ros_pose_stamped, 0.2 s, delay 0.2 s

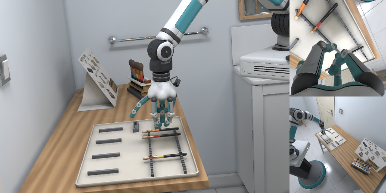R 265 554 110, 5 2 -100, -68 73 -2, 20, tips 0 -17 146, -20 7 93, 11 15 147, -11 15 147, -109 -35 131. Base. Camera -679 1520 571, 70 -66 -26, -70 -71 -10
pose: {position: {x: 0.2653, y: 0.5536, z: 0.1103}, orientation: {x: -0.367, y: 0.930, z: 0.001, w: 0.029}}
gripper: {position: 0.0198}
thumb: {thumb_x: 0.0000, thumb_y: -0.0167, thumb_z: 0.1462}
index: {index_x: -0.0197, index_y: 0.0066, index_z: 0.0935}
middle: {middle_x: 0.0112, middle_y: 0.0148, middle_z: 0.1470}
ring: {ring_x: -0.0108, ring_y: 0.0151, ring_z: 0.1467}
little: {little_x: -0.1090, little_y: -0.0352, little_z: 0.1311}
base: {forward: 0.0000, left: 0.0000, turn_left: 0.000}

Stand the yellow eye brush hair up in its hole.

pose: {position: {x: 0.2152, y: 0.6307, z: 0.0723}, orientation: {x: -0.389, y: 0.921, z: 0.001, w: 0.005}}
gripper: {position: 0.0197}
index: {index_x: -0.0197, index_y: 0.0066, index_z: 0.0932}
middle: {middle_x: 0.0110, middle_y: 0.0145, middle_z: 0.1469}
ring: {ring_x: -0.0114, ring_y: 0.0156, ring_z: 0.1473}
little: {little_x: -0.1104, little_y: -0.0356, little_z: 0.1297}
base: {forward: 0.0002, left: 0.0000, turn_left: 0.000}
